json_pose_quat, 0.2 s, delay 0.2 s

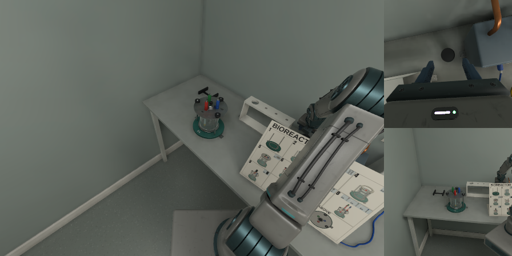R 528 -438 120, 27 -39 -88, -82 -57 1, 66. Base. Camera 3 150 734, 67 0 -74, 1 -100 0
{"arm": {"position": [0.528, -0.438, 0.120], "rotation": [0.116, 0.859, -0.449, 0.215], "gripper": 0.066}, "base": [0.000, 0.000, 0.000]}

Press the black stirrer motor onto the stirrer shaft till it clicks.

{"arm": {"position": [0.542, -0.457, 0.074], "rotation": [0.117, 0.860, -0.448, 0.216]}}
